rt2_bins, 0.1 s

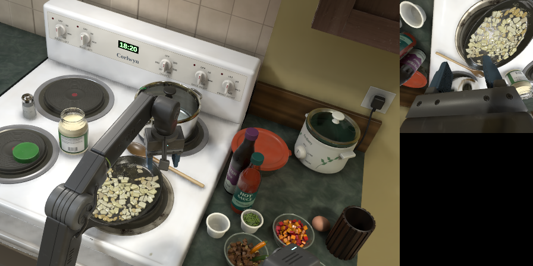R 412 -134 213, 3 -3 -100, -45 89 -4, 59. Camera -393 -292 1060, 75 7 -66, 23 -96 16

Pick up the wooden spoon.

0 141 128 119 125 128 147 119
